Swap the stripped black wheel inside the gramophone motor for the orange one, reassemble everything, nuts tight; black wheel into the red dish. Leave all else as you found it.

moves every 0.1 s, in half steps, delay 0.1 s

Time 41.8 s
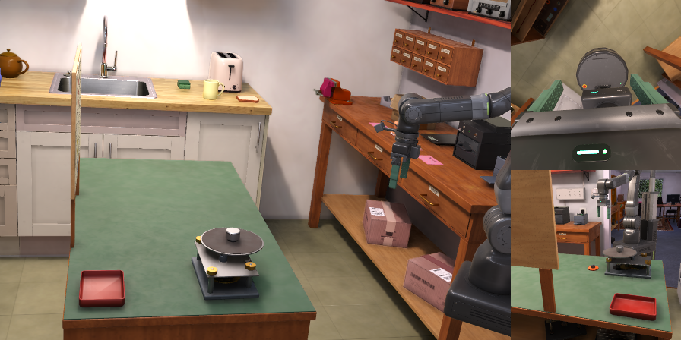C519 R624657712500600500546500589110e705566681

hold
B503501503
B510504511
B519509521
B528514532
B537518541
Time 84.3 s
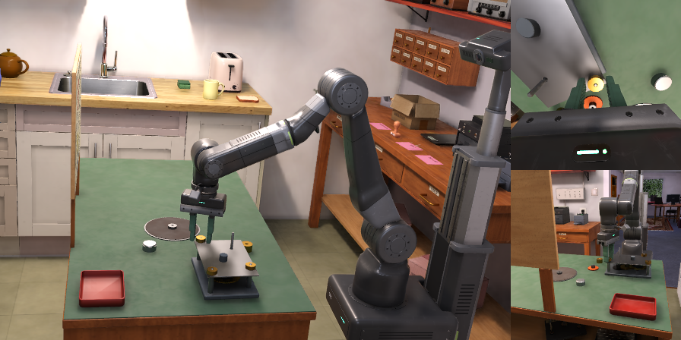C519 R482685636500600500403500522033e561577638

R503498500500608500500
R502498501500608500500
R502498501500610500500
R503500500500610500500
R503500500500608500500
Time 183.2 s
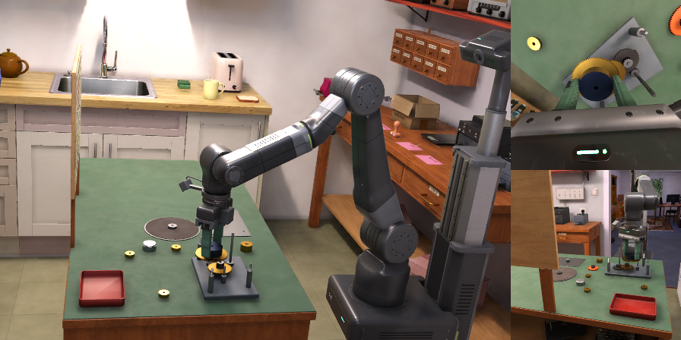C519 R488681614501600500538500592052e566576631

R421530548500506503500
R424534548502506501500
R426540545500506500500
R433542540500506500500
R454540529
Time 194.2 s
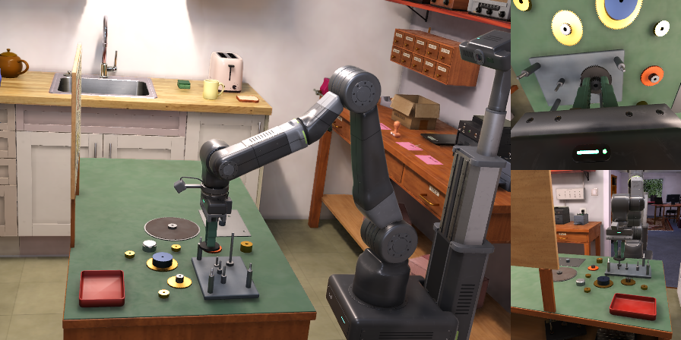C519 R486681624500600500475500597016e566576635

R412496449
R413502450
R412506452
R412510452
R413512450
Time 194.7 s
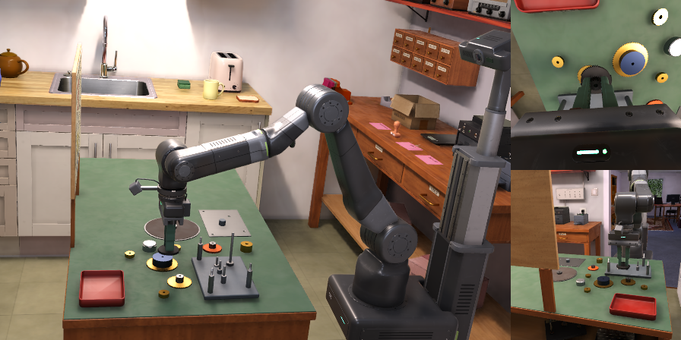C519 R461680610501600500476500597016e546588626

R415516452
R416520453
R418526454
R424528460
R446528471
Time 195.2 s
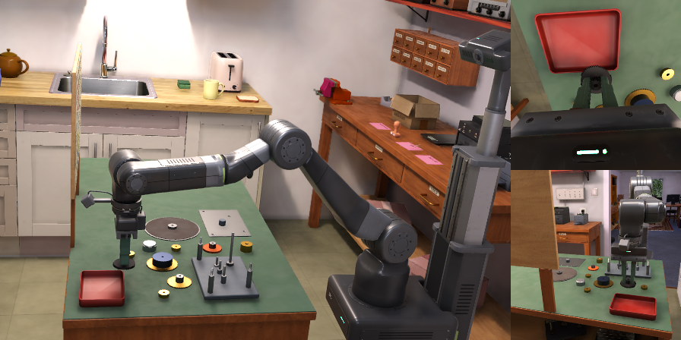C519 R437686597501600500475500597016e526611616

R469524484
R490512494
R498502499
hold
hold
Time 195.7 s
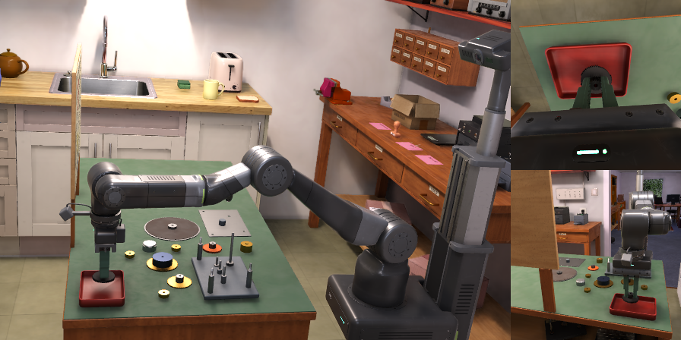C519 R429691592500600500476500597016e519624612

R500512503
R500524503
R503526503
R503522503
R502518501
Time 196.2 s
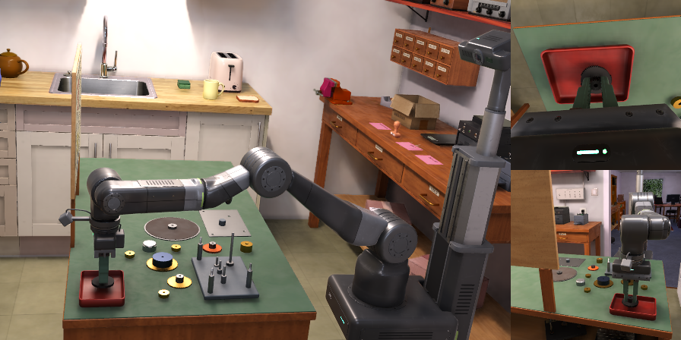C519 R429696592500600500476500597016e519625612

R502514501500500500516
R502506501
hold
hold
hold
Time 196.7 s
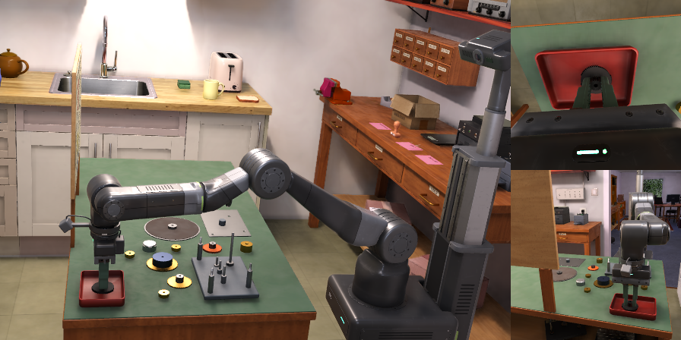C519 R429699592500600500476500597016e518626612

hold
hold
hold
R504480501
R505462504
R515448516
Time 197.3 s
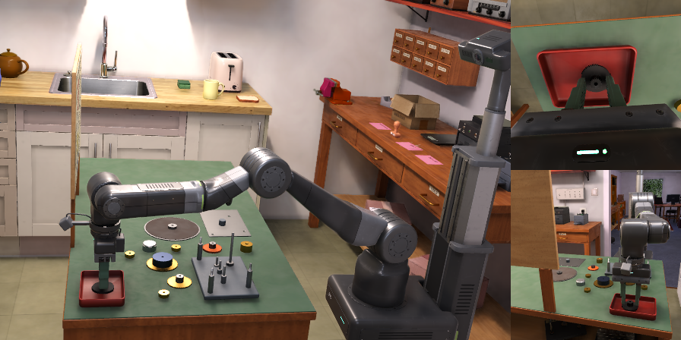C519 R429696592500600500476500597032e518625612

R529446533500500500503
R547446552
R561454567
R567462572
R567470575
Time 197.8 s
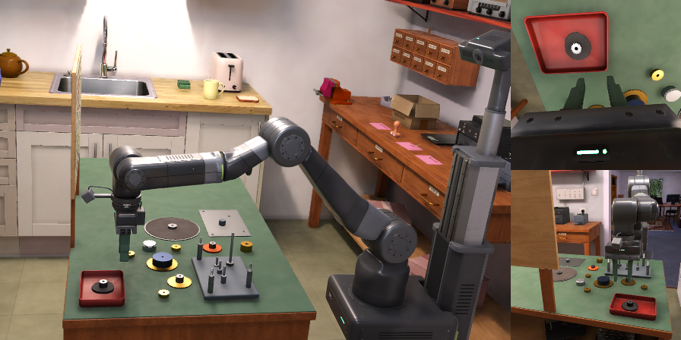C519 R440683605500600500476500597035e528607619

R567476575
R567480575
R569484576
R569488576
R570492575
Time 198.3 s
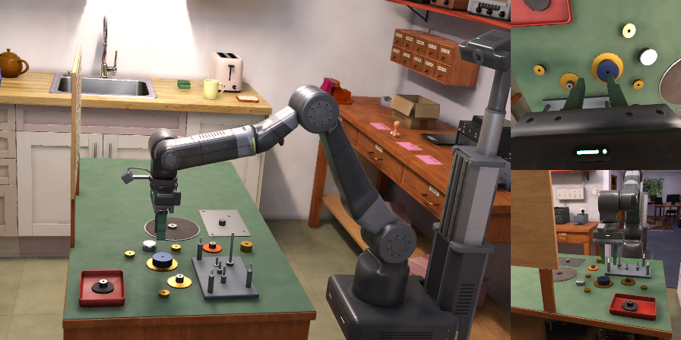C519 R459678626500600499475500597035e544588631

R570496578
R570502578
R569508576
R567516572
R566528571
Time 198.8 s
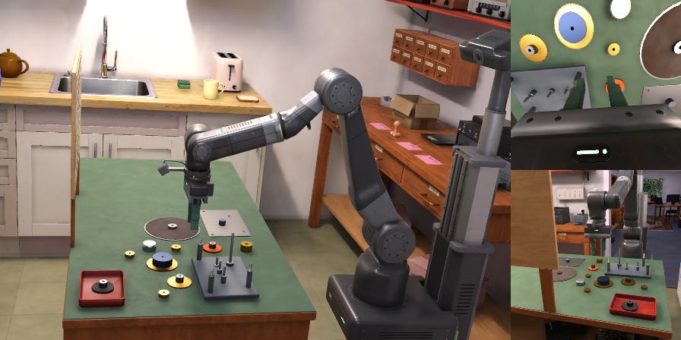C519 R477679647500600499475501597035e559578641

R557544563
R546556551
R529552531
R515540513
R506522502
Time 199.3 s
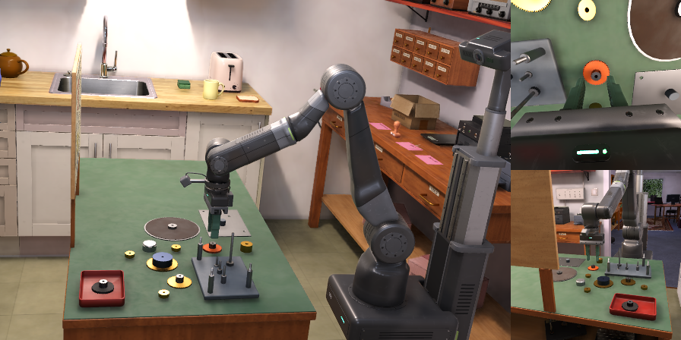C519 R489692660500600499475501597035e562576647

R503506500
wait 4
R501498498
hold
hold
hold
R501514498
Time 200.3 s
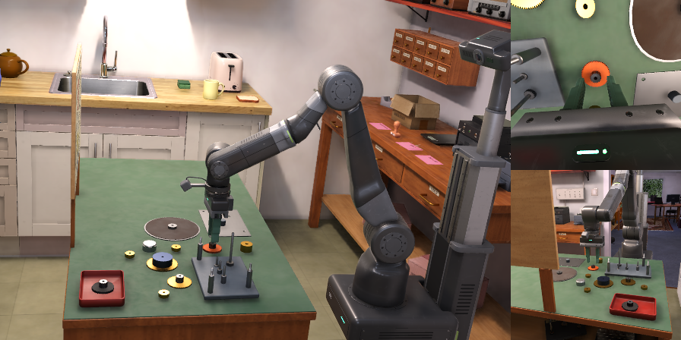C519 R489694660500600500475500597035e560577647

R501528498
R501530498
R503522500
R503510500
R503502500
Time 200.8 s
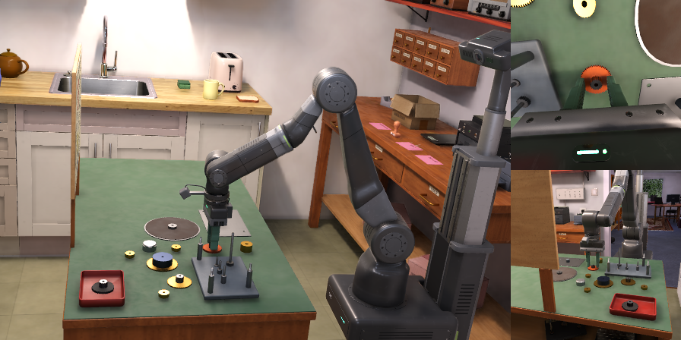C519 R489700660500600500475500597035e557579647

hold
R503498500502500501465
hold
hold
hold
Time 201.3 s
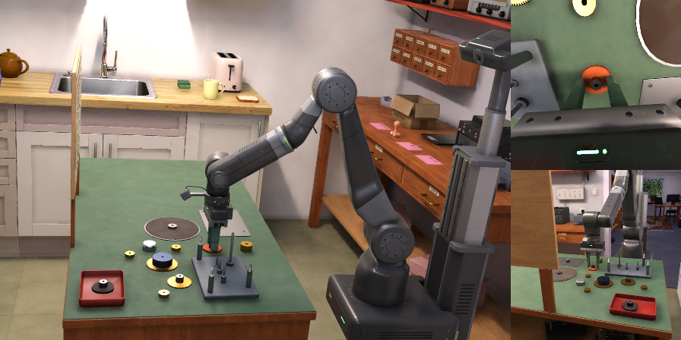C519 R490700660500600500475500597034e557579647

hold
hold
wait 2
R500488500
R501474498
R505458486
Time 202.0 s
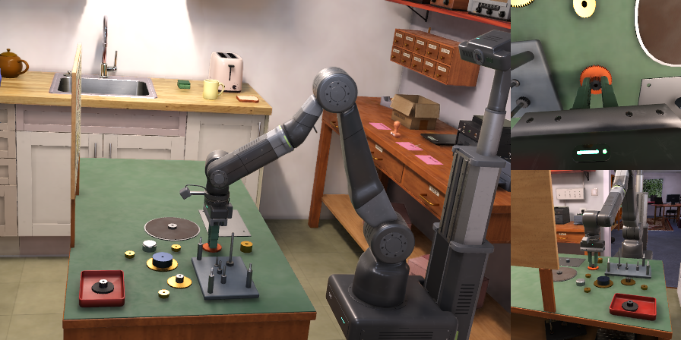C519 R489698660500600500475500597016e557579647

R508446470
R510436453
R510430440
R511430430498500499500
R512434425
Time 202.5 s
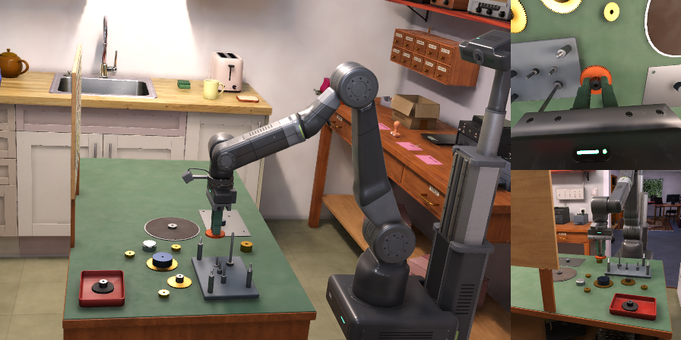C519 R491682648500600501476499597016e568574644

R512444425
R512458428
R508486443
R507518461
R503550481
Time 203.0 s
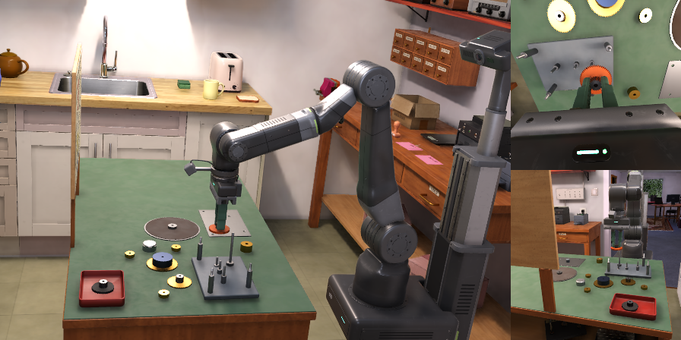C519 R494672630500600500476500597016e576571639

R502568494
R502562501
R502544501
R502522501
hold
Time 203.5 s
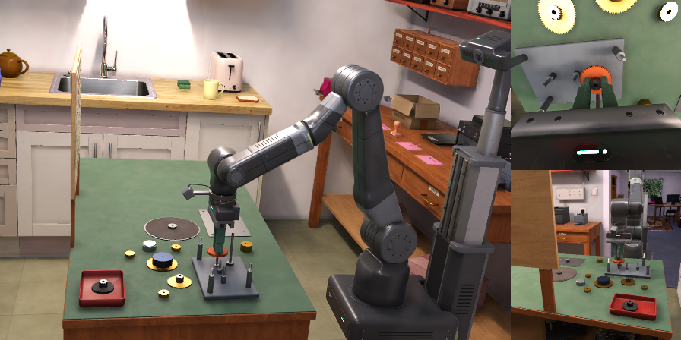C519 R494687629500600500476500597016e569574636

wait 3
R503500500
R504504501
R503508503
R502510501
R503510500
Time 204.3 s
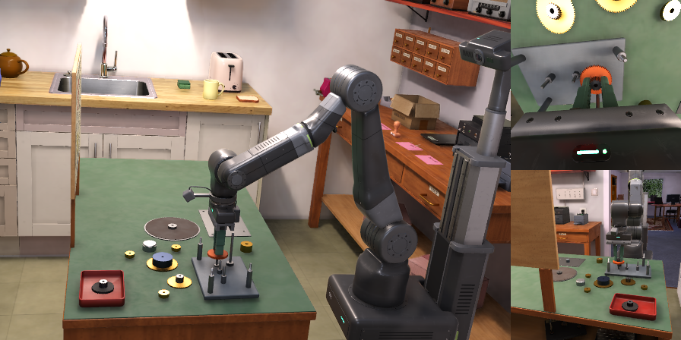C519 R494688629500600500476500597016e568574636

R503508500
R502508501
R502510501
R502510501
R500508500
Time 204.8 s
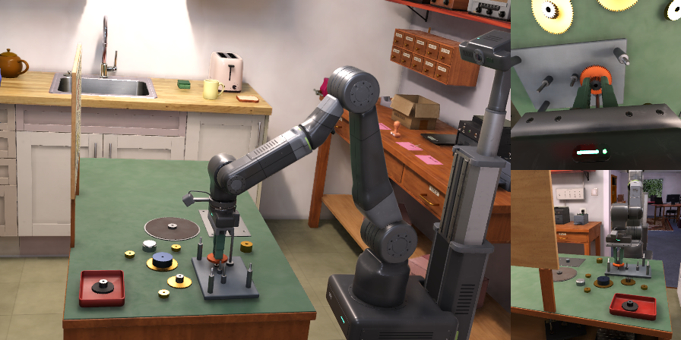C519 R494692629500600500476500597016e566575635

R500508500
R503508500
R503508500
R502508501
R502506501
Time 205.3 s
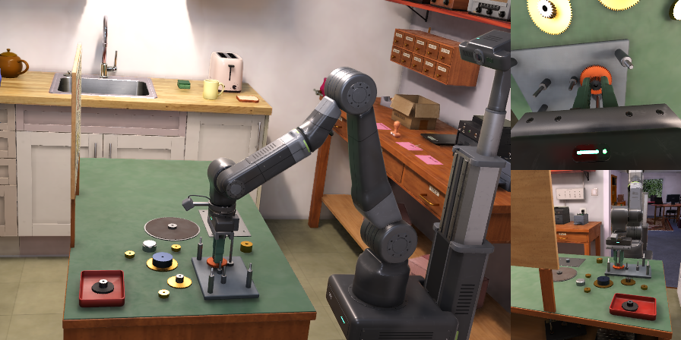C519 R494694629500600500476500597016e565576635

hold
R503500500
hold
hold
R502500501500500500515
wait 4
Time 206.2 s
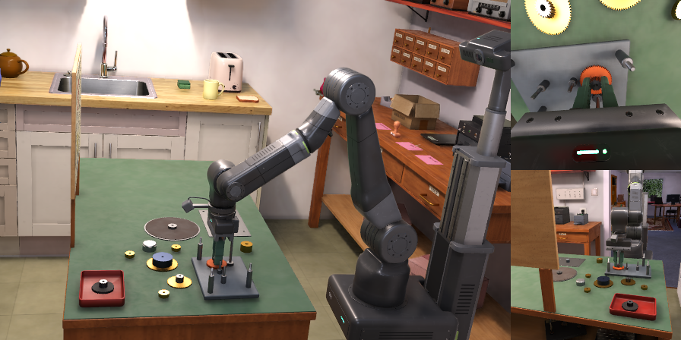C519 R494695629500600500476500597016e564576635

hold
hold
hold
R503476500
R500456497500502500504
R489450488500508500500
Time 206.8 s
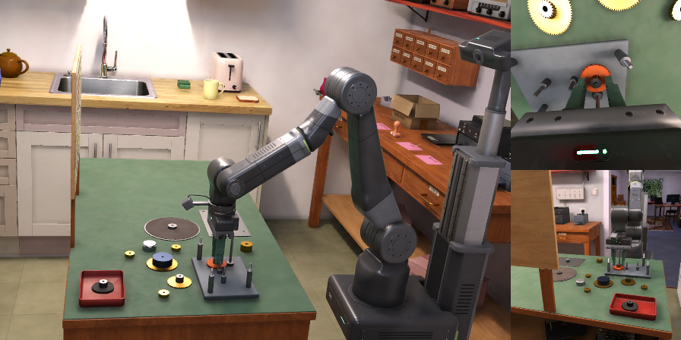C519 R494692629500600500476500597031e565576635

R473458476500514500500
R450478457500526500500
R434502439500536500500
R430522434500540500500
R435532441499536502500
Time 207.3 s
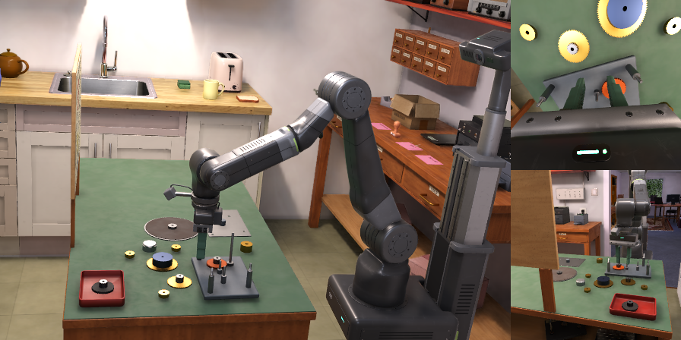C519 R482687617500600500499500600035e561578631

R455532458499526502500
R473528476500516500500
R489514491
R498504499
hold
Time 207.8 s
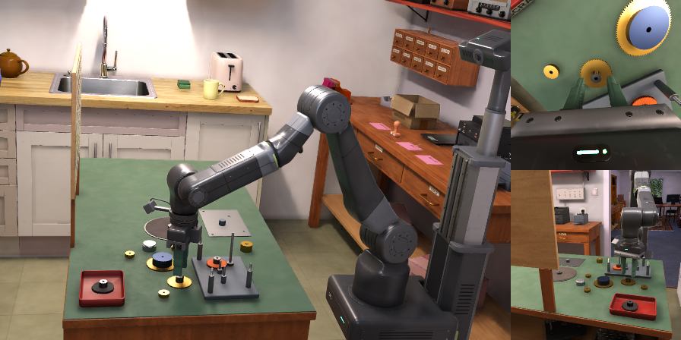C519 R472694609501600500517500599035e549586624

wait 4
R503498503
hold
hold
hold
R502516501
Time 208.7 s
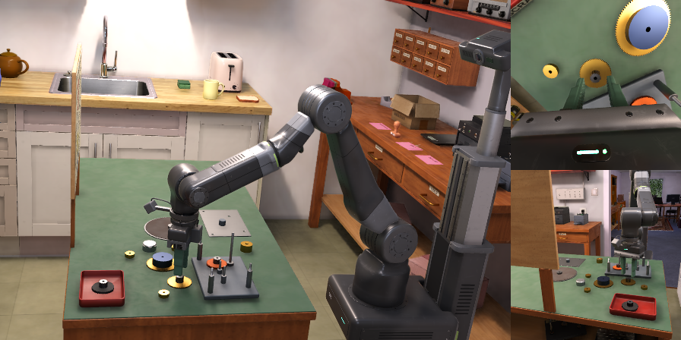C519 R472694609500600500516500599035e550586624

R502530501
R502530501
R503522500
hold
R502502501
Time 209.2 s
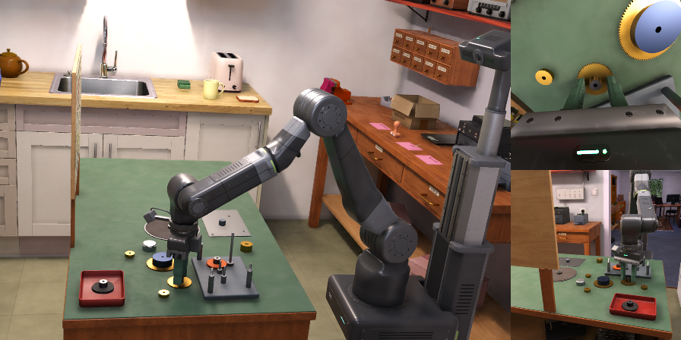C519 R472700609501600500516500599035e547588623

R502498501499500502465
hold
hold
hold
hold
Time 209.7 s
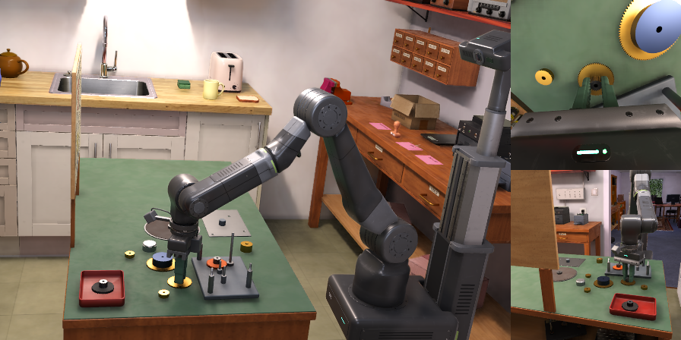C519 R472700609500600500516500599016e547588623

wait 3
R502488501
R503472503502502501500
R513450506502506501500
R529434512500512500500
R552438522500526500500
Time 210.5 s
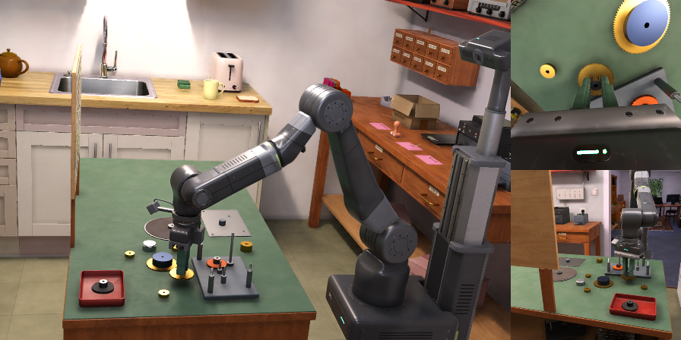C519 R474693610499600500520500598016e551586624

R573450529500536500500
R583468533500538500500
R579486532500538497500
R558504524500528497500
R536512516500516500500
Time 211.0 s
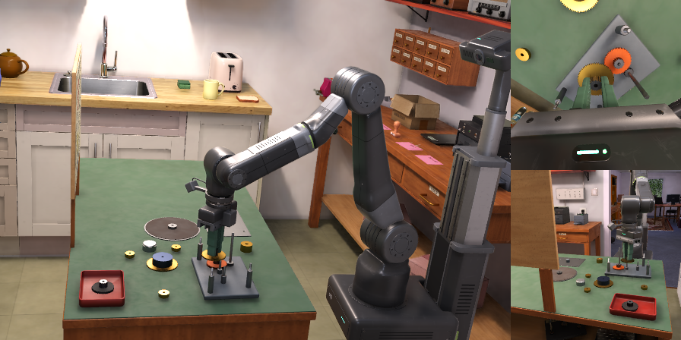C519 R493684618500600500550500586016e569575632

R517508507500508500500
R506502502
hold
hold
hold
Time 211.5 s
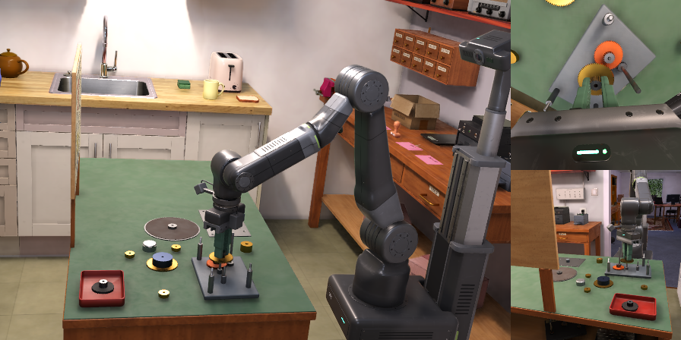C519 R497686619500600500555500584016e571574633

R502502501
R502506501
R502510501
R500510500
R500508500
R503508500
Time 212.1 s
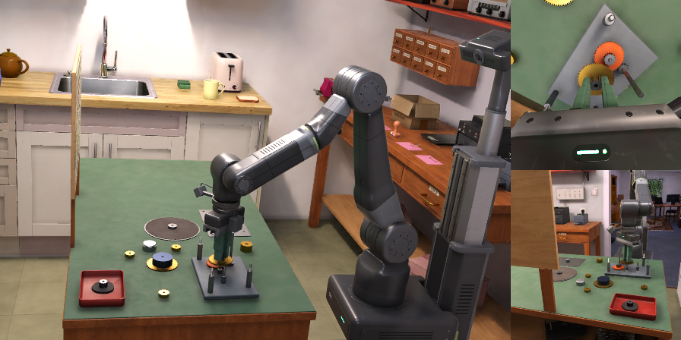C519 R496688619500600500555500584016e570574633

R502508501
R502508501
R502508501
R502508501
R503508500
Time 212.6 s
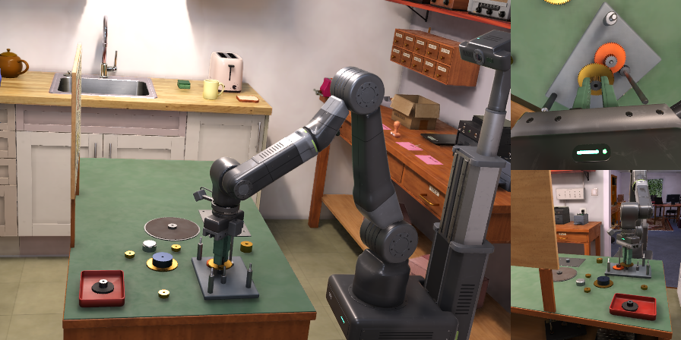C519 R496691619500600500555500584016e568575632

R503508500
R502508501
R502508501
R502504501
hold
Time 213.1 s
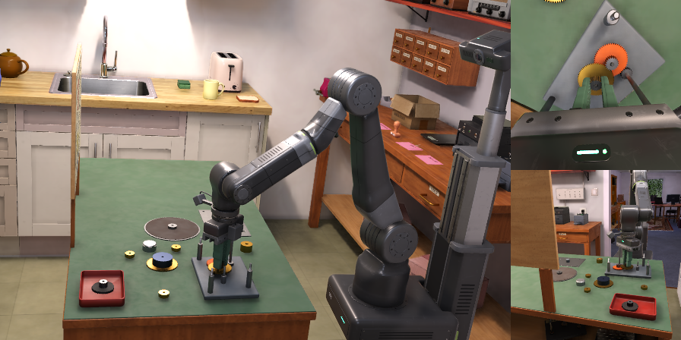C519 R496693619500600500555500584016e567576631

hold
R502500501500500500515
hold
hold
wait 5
R503476500
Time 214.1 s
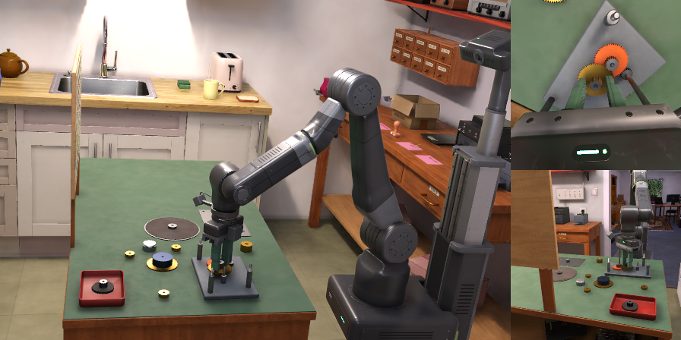C519 R496694619500600500555500584031e566576631

R503450500
R502430501
R500422503
R495428503
R485440505500498500539
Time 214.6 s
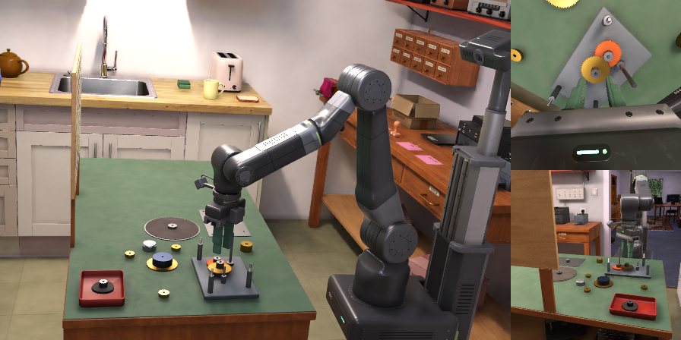C519 R496680619500600500555500584031e574573634

R457464513500496500500
R429486523500494500500
R414510528500494500500
R410526530500494500500
R413540530500492500500
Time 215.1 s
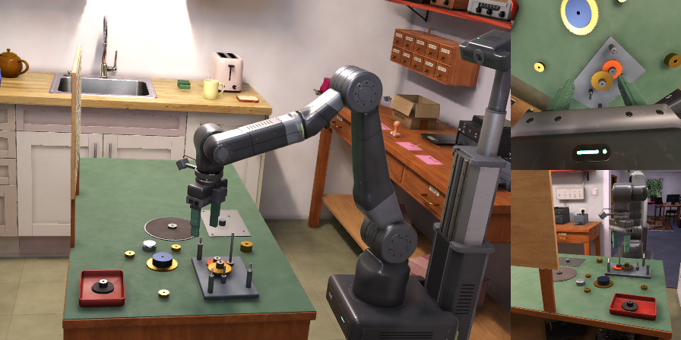C519 R482672624500600500551500586070e566576635

R420550528502492501500
R431558524500494503500
R444564518500496503500
R465556512
R485542505
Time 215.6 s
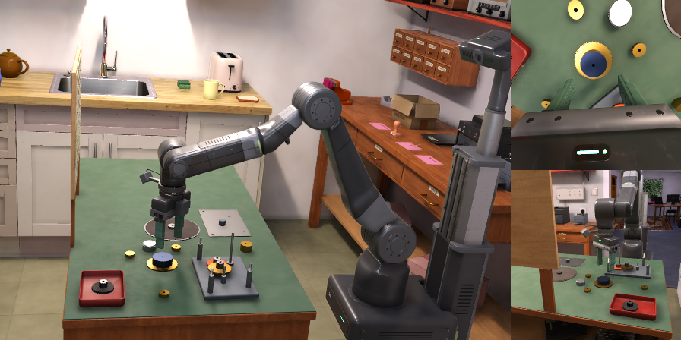C519 R461687630500600500546500589070e544588634

R496520502
hold
hold
R503510500500498500500
R503522500
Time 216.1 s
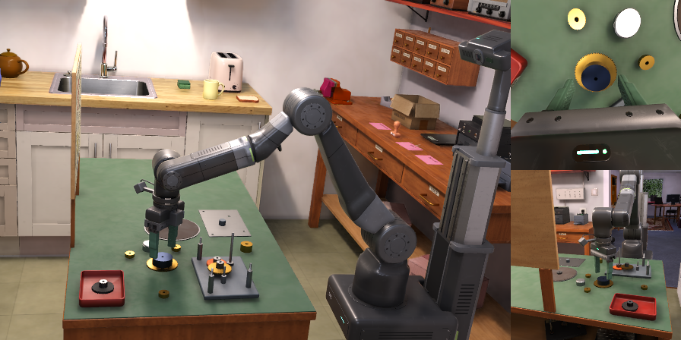C519 R458693631500600500546500589070e541591633

R503526500
R503524500
R502518501
R502514501
hold
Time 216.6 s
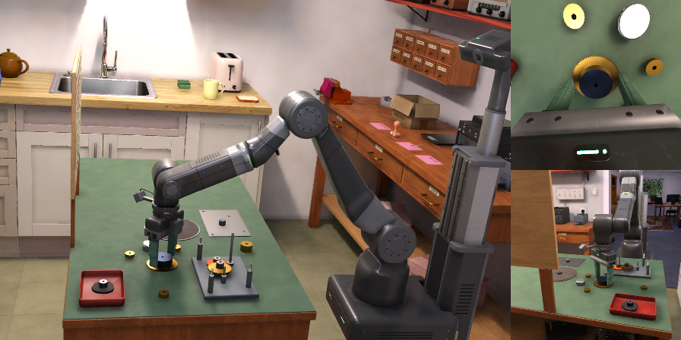C519 R458699631500600500545500589070e538593633

hold
R503498500500500500467
hold
hold
R500498500
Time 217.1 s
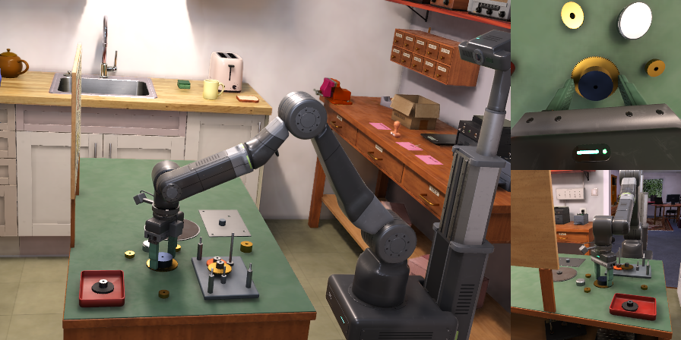C519 R459700631500600500545500589068e538593633

hold
hold
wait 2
R502486501
R504472498
R515450492
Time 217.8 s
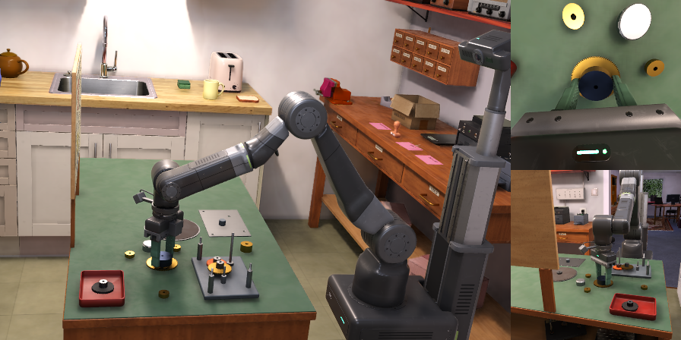C519 R458699631500600500545500589052e538593633

R530434484499498502500
R551434473499496502500
R568446461500496500500
R576458455501496498500
R581468454498494499500
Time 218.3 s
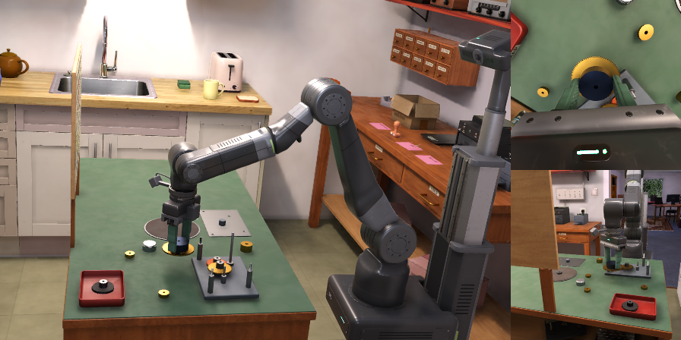C519 R471684624499600500543500590052e551583632

R583476453498494499500
R583484453500494500500
R581492454500494500500
R575500457498494499500
R556510469
